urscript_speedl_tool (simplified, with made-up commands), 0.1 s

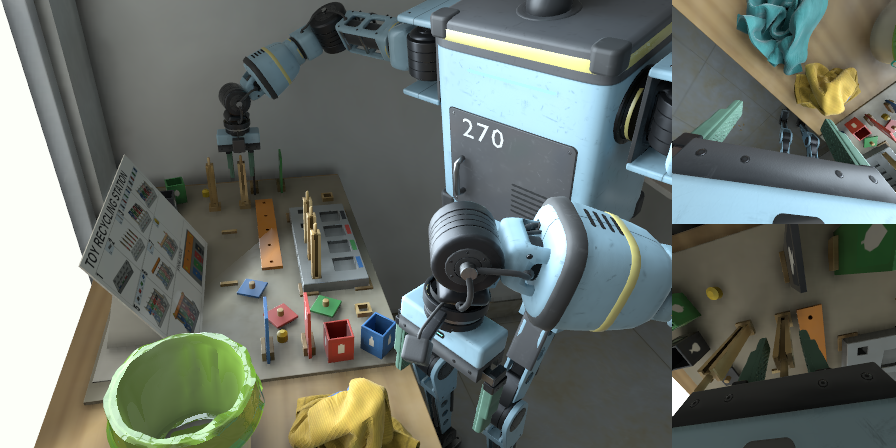R -257 653 1296, 0 100 0, 99 0 17, 42. L 129 503 424, 0 100 0, -65 0 76, 110. Base. Camera 771, 0 54 84, 100 -1 0

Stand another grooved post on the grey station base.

right: speedl(in_tool([0.000, 0.000, 0.000, 0.00, 0.00, 0.00]), a=5)
right: rq_move(250)
left: speedl(in_tool([0.000, 0.000, 0.000, 0.00, 0.00, 0.00]), a=5)
left: rq_move(0)
set_base([0.000, 0.000, 0.00])
